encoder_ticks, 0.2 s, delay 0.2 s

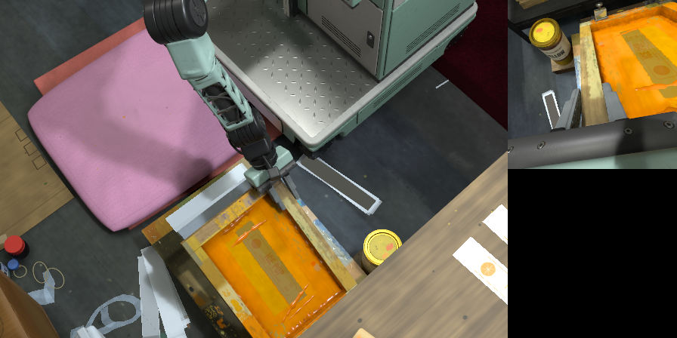R joints -36 69 23 104 -17 -18 149, 491 394 281, 1 60 -80, 100 -3 0, 32. Torso joints 245. Camera 951 1008 2142, -22 -36 -91, -75 65 -7
1634,2838,2310,3226,1849,1841,3746,32,245

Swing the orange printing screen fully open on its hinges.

1459,2738,2211,3047,1978,2204,3802,20,245
